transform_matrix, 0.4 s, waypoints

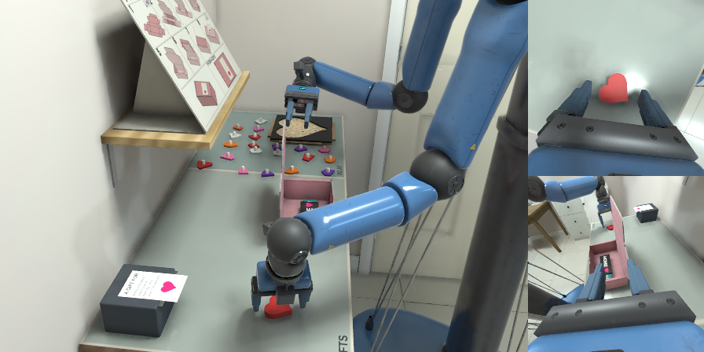R 424 -178 209, 12 91 -40, 99 -11 4, 40. L 453 346 29, 7 -37 -93, -99 -17 0, 83. Base. Camera 443 1093 704, 5 -88 -47, -100 -6 1
right matrix: 0.008 0.993 0.119 0.424 0.403 -0.112 0.908 -0.178 0.915 0.041 -0.401 0.209; gripper: 0.040
left matrix: 0.156 -0.985 0.066 0.453 -0.913 -0.170 -0.371 0.346 0.377 -0.002 -0.926 0.029; gripper: 0.083
base: 0.000 0.000 0.000

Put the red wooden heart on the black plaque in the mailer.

right matrix: 0.008 0.993 0.118 0.424 0.404 -0.111 0.908 -0.178 0.915 0.041 -0.402 0.209
left matrix: 0.157 -0.985 0.067 0.455 -0.913 -0.170 -0.370 0.347 0.376 -0.003 -0.927 0.017; gripper: 0.067
